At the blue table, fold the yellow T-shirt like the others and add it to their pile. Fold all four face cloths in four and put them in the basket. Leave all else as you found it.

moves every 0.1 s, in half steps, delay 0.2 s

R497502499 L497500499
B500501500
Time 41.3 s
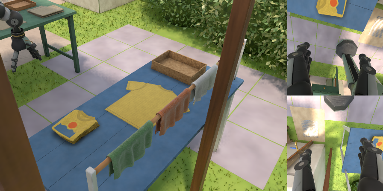C538 R309687450500600500548500588126t500425645i523574647m500574647r477574647e231614445 L353687550500600500451500413126t500576645i523426647m500426647r477426647e299618603

B502505500
B504510499
B506515498
B507519498
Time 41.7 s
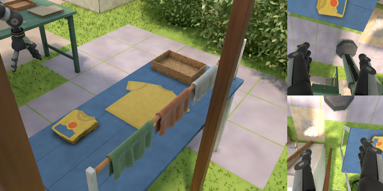C538 R310687451500600501548500588126t500425645i523574647m500574647r477574647e233614447 L354687551500600500451500413126t500576645i523426647m500426647r477426647e301618604

R499500503 L499502503 B509524498
B511529497
B513533496
B515537496
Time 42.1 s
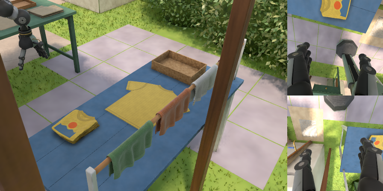C538 R318687457500600501549500587126t500425645i523574647m500574647r477574647e240614453 L363687557500600500450500413126t500576645i523426647m500426647r477426647e310618610

B516540496
B517545496
B518548495
B520552495
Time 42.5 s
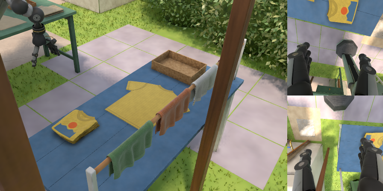C538 R332687467500600500550500587126t500425645i523574647m500574647r477574647e254614465 L378687567500600500449500414126t500576645i523426647m500426647r477426647e325618621

B521554495
B522557494
B524560493
B525563494
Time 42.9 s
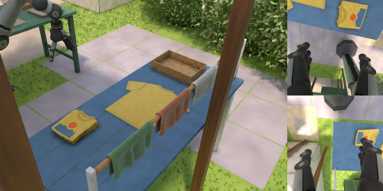C538 R350687482500600500551500586126t500425645i523574647m500574647r477574647e272614480 L398687581500600500448500415126t500576645i523426647m500426647r477426647e346618635

B525564494
B525566493
B526568493
B527570493
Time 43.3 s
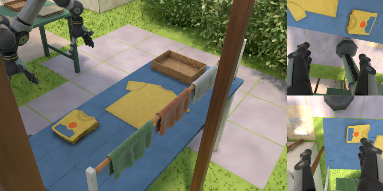C538 R372687498500600500553500585126t500425645i523574647m500574647r477574647e294614498 L422687596500600500446500416126t500576645i523426647m500426647r477426647e371618651

B527570493
B527569493
B527569493
B527569493
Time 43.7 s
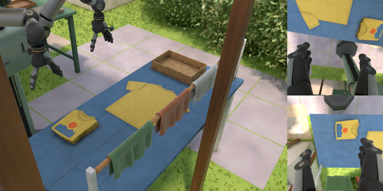C538 R397687515500600500555500584126t500425645i523574647m500574647r477574647e319614517 L449687612500600499444500417126t500576645i523426647m500426647r477426647e399618668

B527568493
B527567493
B526566493
B524564494
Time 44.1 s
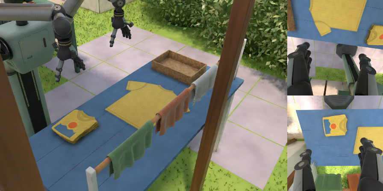C538 R421687532500600500557500582126t500425645i523574647m500574647r477574647e343614535 L475687627500600499442500418126t500576645i523426647m500426647r477426647e427618685

B524562494
B523561494
B523559494
B521555495
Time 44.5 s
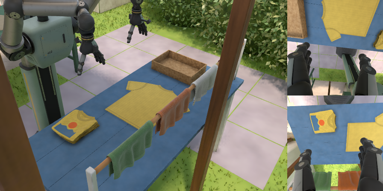C538 R443687546500600500558500581126t500425645i523574647m500574647r477574647e366614551 L499687641500600499441500419126t500576645i523426647m500426647r477426647e452618699

B520552495
B518548495
B518545495
B516540496
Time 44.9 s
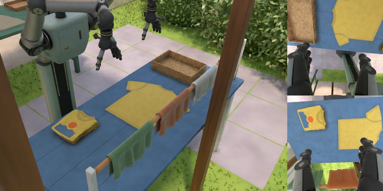C538 R465687559500600500560500580126t500425645i523574647m500574647r477574647e385614564 L522687653500600499439500420126t500576645i523426647m500426647r477426647e474618711

B515537496
B513533497
B511528497
B509524498
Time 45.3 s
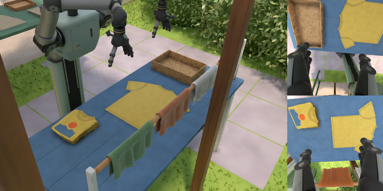C538 R477687566500600500561500580126t500425645i523574647m500574647r477574647e399614573 L535687659500600499439500421126t500576645i523426647m500426647r477426647e489618719

B507519498
B505515498
B503509499
B502505500
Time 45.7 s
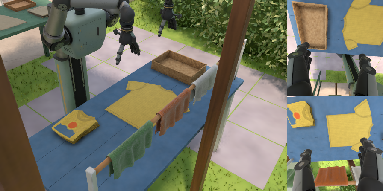C538 R484687571500600500561500579126t500425645i523574647m500574647r477574647e406614578 L543687663500600499438500422126t500576645i523426647m500426647r477426647e498618723

hold
hold
hold
hold
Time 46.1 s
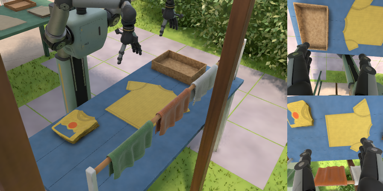C538 R485687571500600500561500579126t500425645i523574647m500574647r477574647e407614579 L544687664500600500438500422126t500576645i523426647m500426647r477426647e499618724

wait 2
L496502505500498500500
L496504512498494501500
L499508520498490504500
L499512527496486505500e499506523
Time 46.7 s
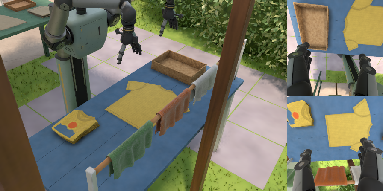C538 R485687571500600500561500579126t500425645i523574647m500574647r477574647e407614579 L544687665500600499440499420126t500576645i523426647m500426647r477426647e499618725

L495516532496482508500e496506529
L493518539496478508500e499510537
L492522544495474511500e499516544
L492528549494470512500e498520550
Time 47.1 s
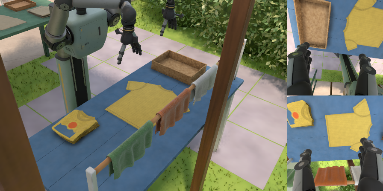C538 R485687571500600500561500579126t500425645i523574647m500574647r477574647e407614579 L544690670495600496449495414126t500576645i523426647m500426647r477426647e499620732

L490530553492468513500e495522557
L487532555493466515500e495528564
L485536556493464515500e494534565
L487538555491460516500e492540569
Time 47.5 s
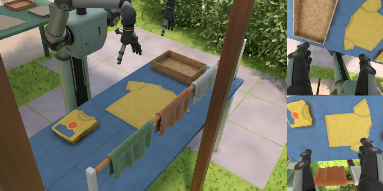C538 R485687571500600500561500579126t500425645i523574647m500574647r477574647e407614579 L542696681488599489470486406126t500576645i523426647m500426647r477426647e498625744

L489538551490460514500e489544566
L489540544492462513500e488546564
L489542537492464513500e489550558
L487544531492464513500e491556554
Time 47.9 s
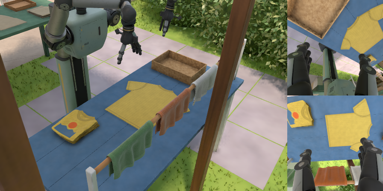C538 R485687571500600500561500579126t500425645i523574647m500574647r477574647e407614579 L540704692481596478501477403126t500576645i523426647m500426647r477426647e496635760

L487550523493464515500e493562553
L485552513491466516500e498568547
L481554501491470518500e501570540
L478556486491472518500
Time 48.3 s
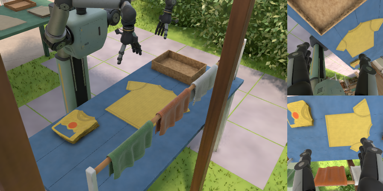C538 R485687571500600500561500579126t500425645i523574647m500574647r477574647e407614579 L538714698479592466530473409126t500576645i523426647m500426647r477426647e494649772

L475556474492474520500
L468556461493478522500e519580514
L465550449493482522500e525582505
L460548435494484523500e531584496
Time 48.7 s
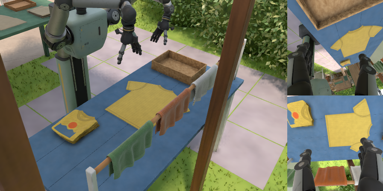C538 R485687571500600500561500579126t500425645i523574647m500574647r477574647e407614579 L533726694473585455552474419126t500576645i523426647m500426647r477426647e497665777

L456542426496488522500e535574483
L452538419499490523500e541570474
L447530415502494520500e542566466
L440524413502496518500e547556458
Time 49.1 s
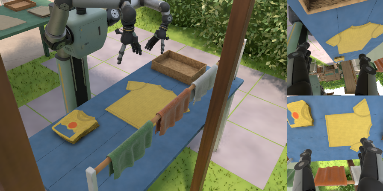C538 R485687571500600500561500579126t500425645i523574647m500574647r477574647e407614579 L525736679464578449565481426126t500576645i523426647m500426647r477426647e504682774

L437516412505500514500e550540449
L435512416509502513500e552530438
L434506422511502509500e551520433
L431506428512504506500e549510430
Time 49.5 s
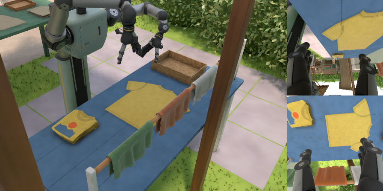C538 R485687571500600500561500579126t500425645i523574647m500574647r477574647e407614579 L512740661455575451568492427126t500576645i523426647m500426647r477426647e515692762

L433506437514504503500e547498427
L434504446516504499500e543488425
L438506455517504496500e538478425
L442508465518504495500e533470424
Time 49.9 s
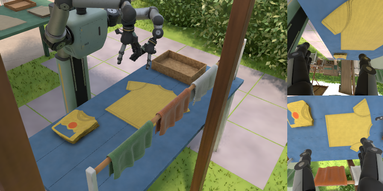C538 R485687571500600500561500579126t500425645i523574647m500574647r477574647e407614579 L497741646451577460566503425126t500576645i523426647m500426647r477426647e525692746

L447508473519502492500e529462426
L456510482518500488500e521456432
L462512490519500485500e517450433
L469514497519498485500e509446436
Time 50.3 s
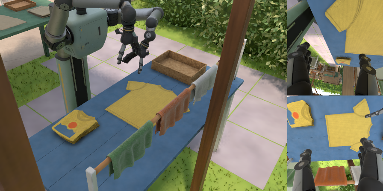C538 R485687571500600500561500579126t500425645i523574647m500574647r477574647e407614579 L486743639455585472565510425126t500576645i523426647m500426647r477426647e531684731

L480514502518496483500e505444443
L487514506516496481500e500444447
L492512510515496480500e495444447
L499512513515494480500e494444456
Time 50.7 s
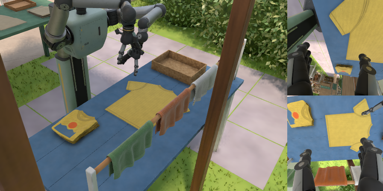C538 R485687571500600500561500579126t500425645i523574647m500574647r477574647e407614579 L481746639466593483568512428126t500576645i523426647m500426647r477426647e532672718

L505512514514492481500e489446459
L507510514511494480500e488452465
L510508515509494482500e487454470
L511506516509494484500e485456474
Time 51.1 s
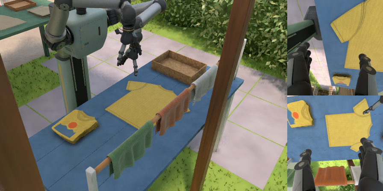C538 R485687571500600500561500579126t500425645i523574647m500574647r477574647e407614579 L481749641481598492573509432126t500576645i523426647m500426647r477426647e530661709

L513504515507492485500e485462479
L513504513507494485500e488468479
L511504512506496488500e489476481
L508502509503496491500e489480488
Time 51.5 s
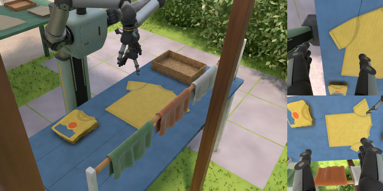C538 R485687571500600500561500579126t500425645i523574647m500574647r477574647e407614579 L485750645493600497577504436126t500576645i523426647m500426647r477426647e527652704

L507502507503496493500e493484493
L503500505502498496500e495490493
Le498494497
L498502501
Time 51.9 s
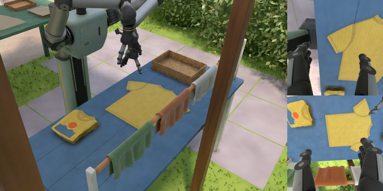C538 R485687571500600500561500579126t500425645i523574647m500574647r477574647e407614579 L487750646499600500579501439126t500576645i523426647m500426647r477426647e525649702

hold
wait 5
L497502502
hold
hold
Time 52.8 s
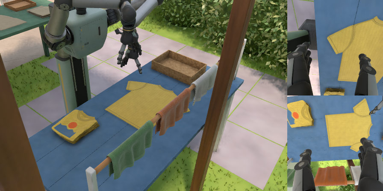C538 R485687571500600500561500579126t500425645i523574647m500574647r477574647e407614579 L487750647500600500579501439126t500576645i523426647m500426647r477426647e525649702

hold
R496502501t500502500i500498500m500498500r500498500 Lt500497500i500503500m500503500r500503500
R496506501500498500500t500506502i500497501m500497501r500497501 Lt500494502i500503501m500503501r500503501
R494508502500494500500t500501500i500499500m500499500r500499500 L497504499t500499500i500501500m500501500r500501500
R489512502500492500500t500503500i500497500m500497500r500497500 Lt500497500i500503500m500503500r500503500
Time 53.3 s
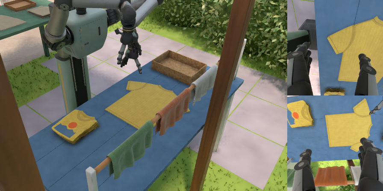C538 R484687571500600500561500579126t500427645i523572647m500572647r477572647e407614578 L487750647500600500579501439126t500573645i523428647m500428647r477428647e525649702

R487516502500490500500t500503499i500496499m500496499r500496499 L498506501t500497499i500504499m500504499r500504499
R485522503500488500500 L498506501i500504500m500504500r500504500
R482526502500486500500t500503499i500496499m500496499r500496499 L498508501t500497500i500504500m500504500r500504500
R480530502500484500500t500503500i500495500m500495500r500495500 L498510501t500497500i500505500m500505500r500505500
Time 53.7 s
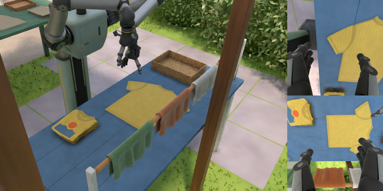C538 R482690571500600501555500584119t500431645i523568647m500568647r477568647e405615575 L487751647500600500579500439120t500570645i523432647m500432647r477432647e525649702

R478534503500482500500t500503500i500495500m500495500r500495500 L498510501t500497500
R475538503500478500500t500505500i500494500m500494500r500494500 L498510501t500496500i500504500m500504500r500504500
R472542505500476500500t500503500i500495500m500495500r500495500 L497512502t500493500i500504500m500504500r500504500
R470546506500474500500t500504499i500495500m500495500r500495500 L496514501t500496500i500504500m500504500r500504500
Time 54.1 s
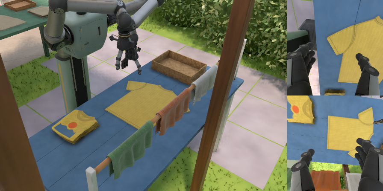C538 R478698572499600500542500591110t500434645i523562646m500562646r477562646e401617570 L487753647499600500579501439111t500566645i523438647m500438647r477438647e526651701

R471550503500472500500t500506499i500495500m500495500r500495500e480510475 L498516501t500494500i500504500m500504500r500504500
R470554502500470500500t500504499i500494500m500494500r500494500e482516471 L498516501t500497500i500504500m500504500r500504500
R471554503500470500500t500506500i500494500m500494500r500494500e485520467 L498514501t500494500i500504500m500504500r500504500
R472554505500470500500i500494500m500494500r500494500 L498514501t500492499i500505500m500505500r500505500
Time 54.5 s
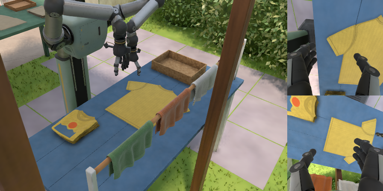C538 R472708573499600500522500597098t500440645i523556646m500556646r477556646e397620564 L487756647499600500579501439101t500560646i523442647m500442647r477442647e526652699

R473554504500472500500t500507500i500495500m500495500r500495500 L498516501t500492499i500505500m500505500r500505500
R475554503500472500500t500504500i500495500m500495500r500495500 L497516502t500492499i500505500m500505500r500505500
R475556503500470500500t500507500i500496500m500496500r500496500 L497514502t500494500i500505500m500505500r500505500
R476556504502470499500t500504500i500495500m500495500r500495500e499534467 L498514501t500494500i500505500m500505500r500505500
